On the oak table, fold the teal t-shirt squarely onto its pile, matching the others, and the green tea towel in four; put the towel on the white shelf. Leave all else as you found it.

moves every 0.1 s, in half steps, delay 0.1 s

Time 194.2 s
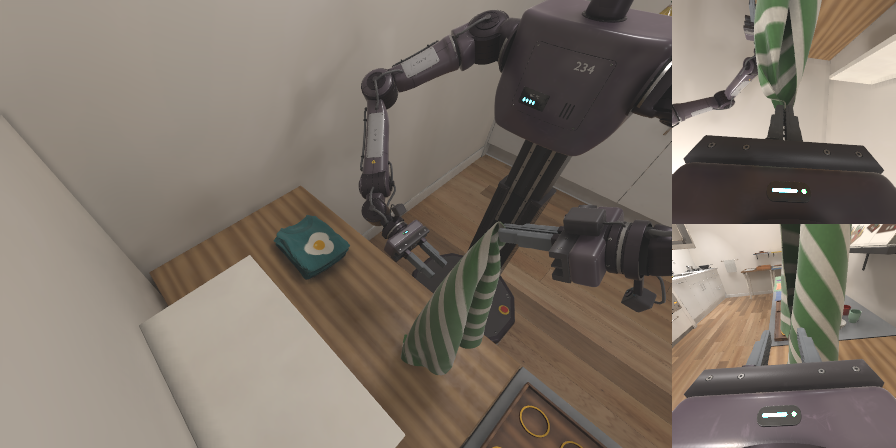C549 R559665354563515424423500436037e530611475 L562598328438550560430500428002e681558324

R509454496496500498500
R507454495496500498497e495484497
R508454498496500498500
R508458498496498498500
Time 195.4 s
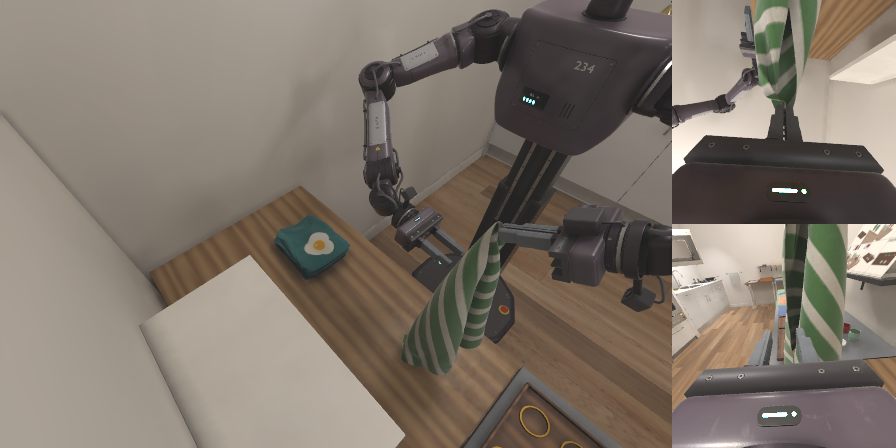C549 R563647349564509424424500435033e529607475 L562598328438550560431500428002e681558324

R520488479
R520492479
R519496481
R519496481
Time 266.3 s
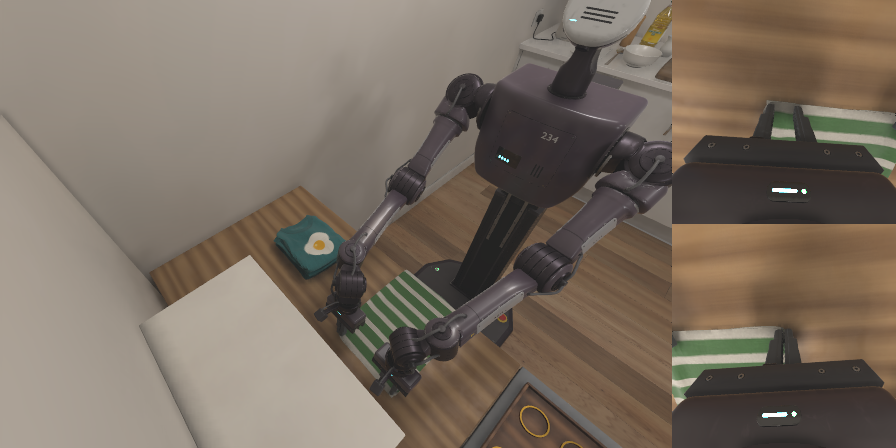C549 R498731344488598485434504575002e550662428 L528730308489599491434500576027e614656350

L505504503500500500509
L505502503500500500504
L504502505
L503502506500500500492
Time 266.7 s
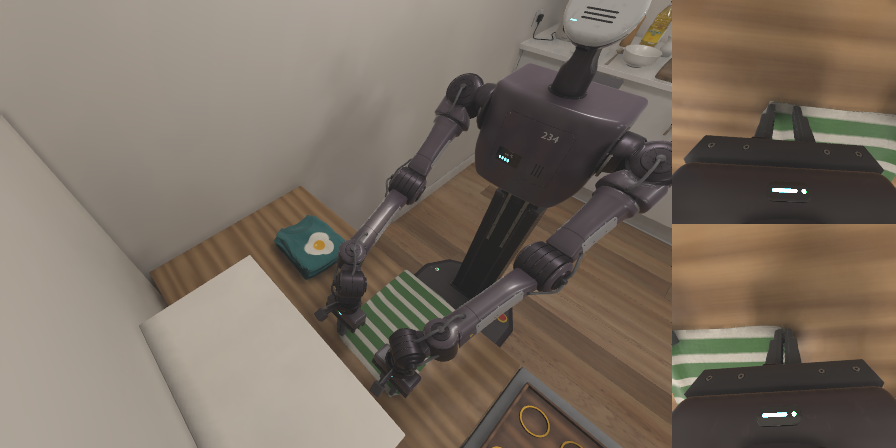C549 R499731344488598485434504575002e550662428 L528731307489599491434500576024e614655350

L503502506
L502502508500500500490
L502502508500500500490
L502502508
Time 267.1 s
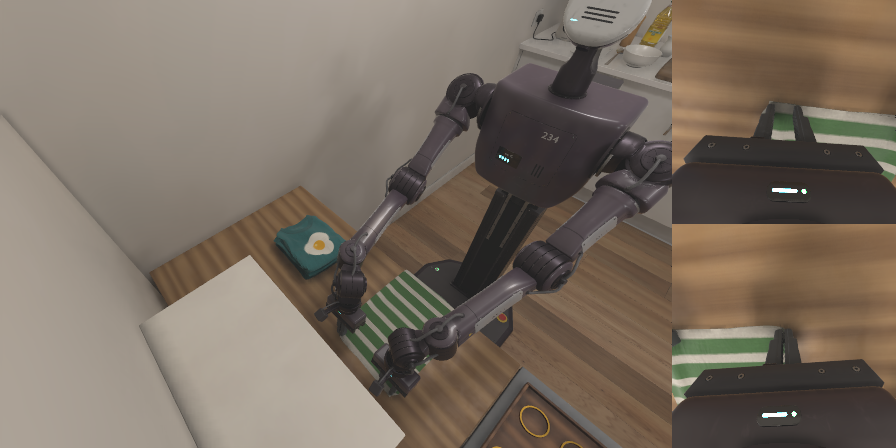C549 R499731344488598485434504575002e550662427 L528731308489599490434500575026e613655350

L503502511
L504502509502500501491
L504502509502500501492
L502502508500500500492
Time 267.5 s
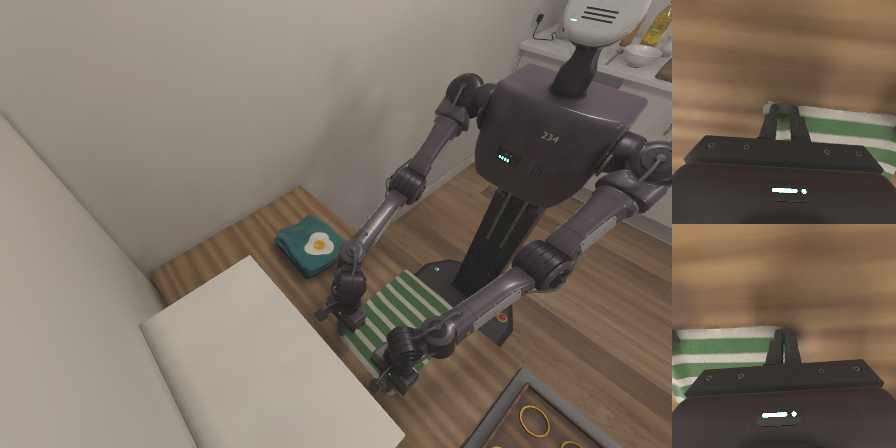C549 R498731344488598485434504575002e550662427 L527731308489599490434500575017e613655351

L502502508500500500492
L504502509500500500493
L505502507502500501495
L506502506502500501495
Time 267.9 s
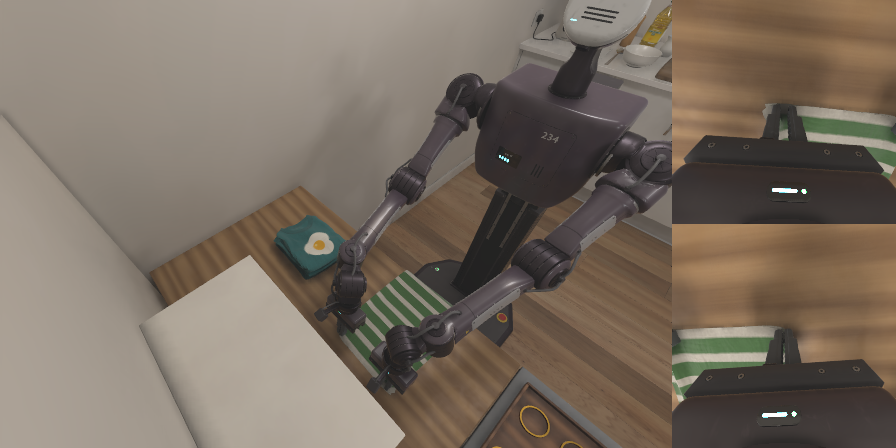C549 R498731344488598485434504575002e550662427 L527731309489599490434500575011e612654351

L506502506500500500495
hold
hold
hold
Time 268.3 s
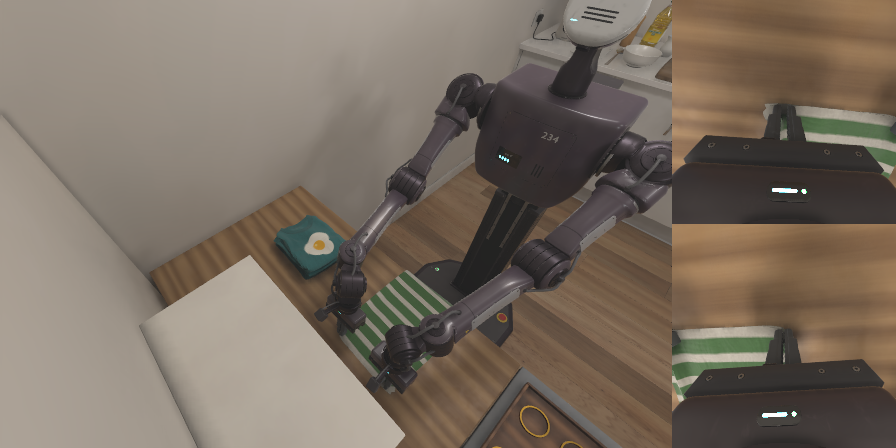C549 R499731344488598485434504575002e550662427 L526731309489599490434500575008e612654351

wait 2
R501494503 L507496504499500502500
R503490504 L507490504498500504500
R504484505 L509484505497500505500
R508482507499500502500 L510478507497500505500
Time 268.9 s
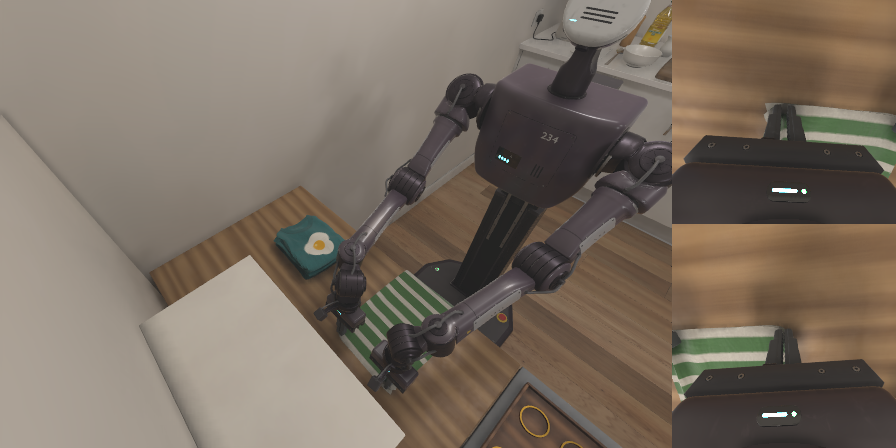C549 R498730344488598485434504575002e550662428 L527730309488599489434500575008e614657351

R512480511497500505500 L512476511494500506500
R517478514497500505500 L516474513493500508500
R521474516496500507500 L520474518493500508500
R520474518496500507500 L521476516494500506500
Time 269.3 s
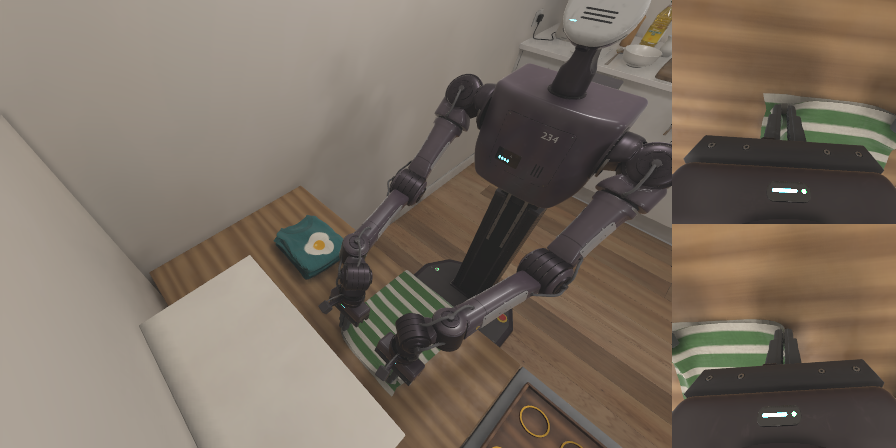C549 R501725346484597483434503575002e552667432 L529725312482597485434500575008e621666353

R514484512 L514486512495500504500
R504494505499500502500 L506494506
hold
hold
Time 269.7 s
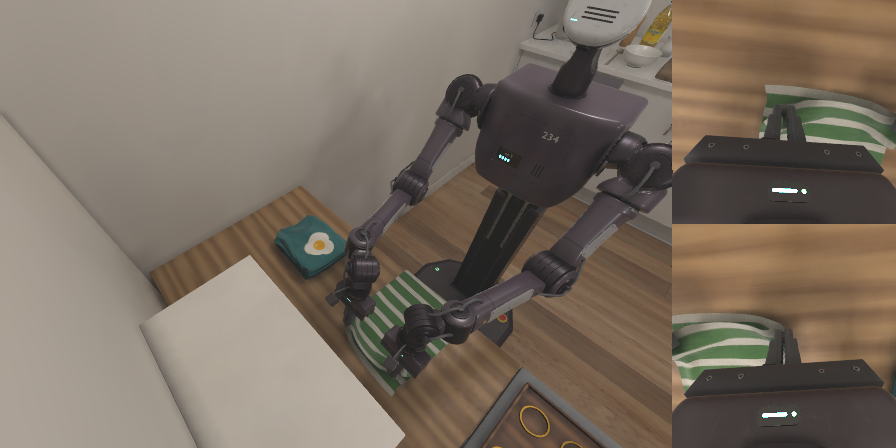C549 R503722348481596481434502575002e555671435 L532723313480596483434500575008e626672355

hold
hold
R504496502
R503496499
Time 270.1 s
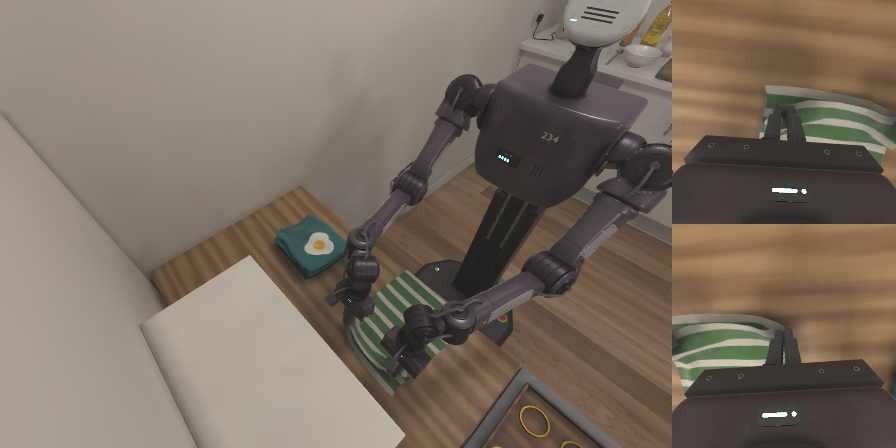C549 R503723348481596481434502575002e555672435 L531723313480596483434500575008e626672355

hold
hold
hold
R495510497502500496500 L494512494505500496500
R489524492504500493500 L486526488507500490500
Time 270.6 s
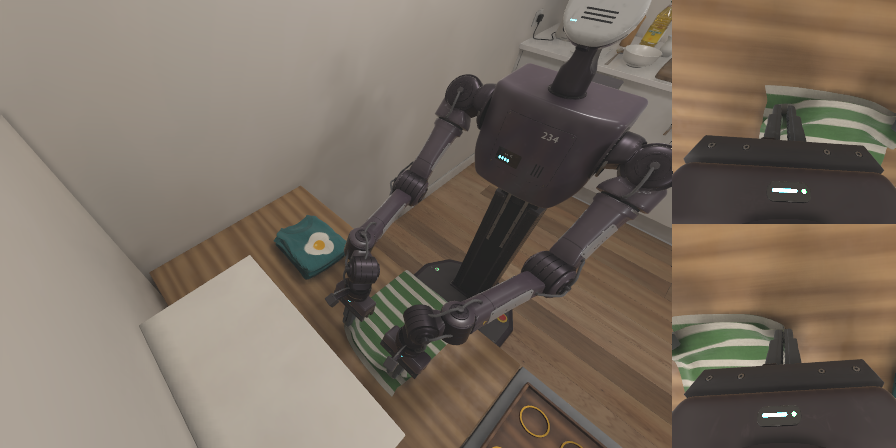C549 R503722348481596481434502575002e555671435 L531723313480596483434500575008e626671355

R487528486504500493500 L485528485507500490500
R488526489503500495500 L491522488506500494500
R494518494502500496500 L497514494505500496500
R499510497501500498500 L501506498504500497500
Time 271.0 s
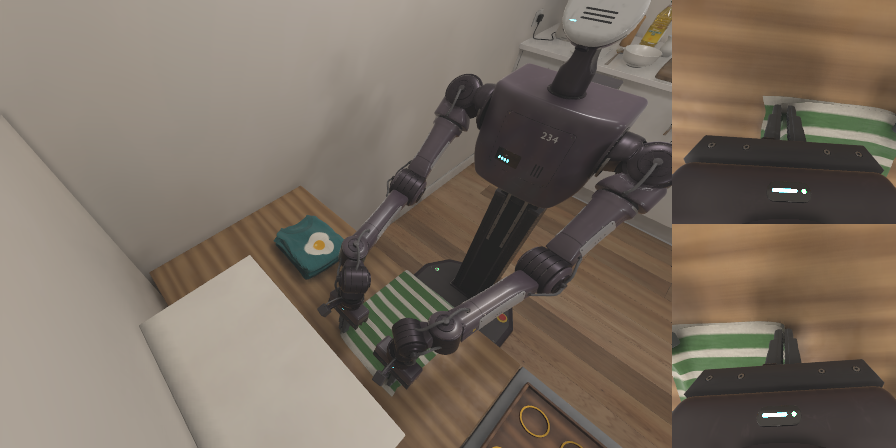C549 R499729345487598484434503575002e551665430 L528729310486598488434500575008e618662352

L504500497
R502498501 L506500497500500500508
R501500503 L509498496
L509498496500500500518
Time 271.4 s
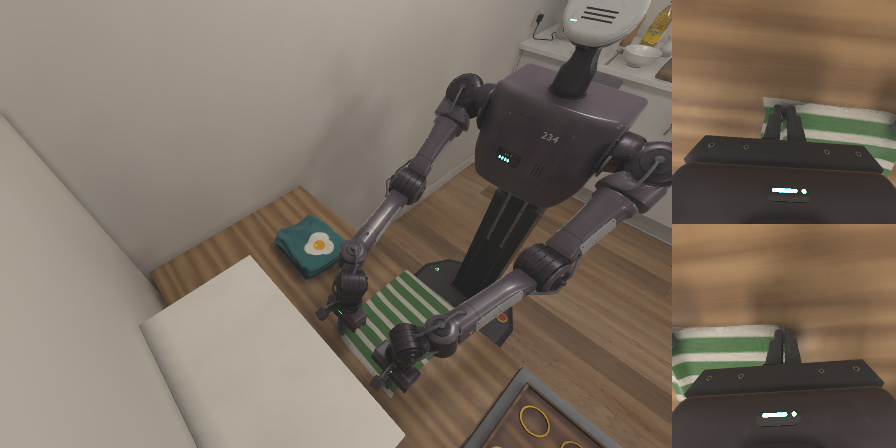C549 R499730344487598485434503575002e551663428 L528730309488599490434500575008e615659351

L511498497
L511494497500500500524
L511488497500496500500
R504498502 L509482496499492502506
